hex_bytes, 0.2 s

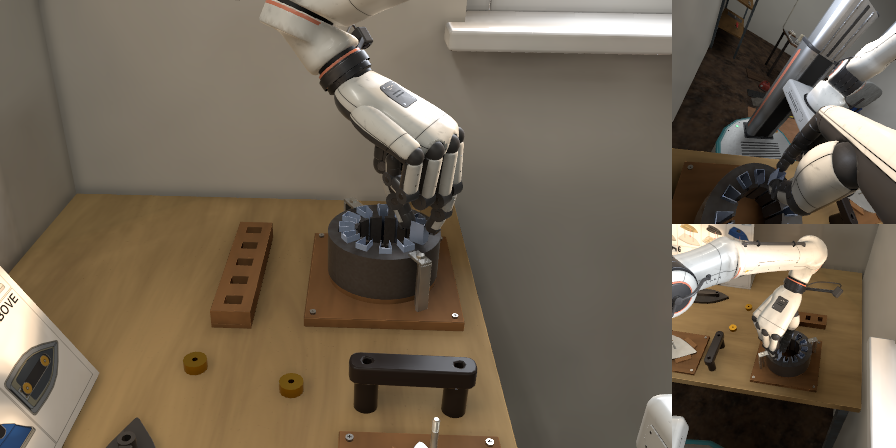R 111 402 753, 9 100 -3, 86 -10 -50, 4, tips 22 48 177, 22 84 179, 10 64 90, -14 61 79, -31 60 72. Base. Camera 518, 0 48 88, 100 -1 0

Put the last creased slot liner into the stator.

800800870800800800FFF800800800800800800800800800800800800800800800800800800
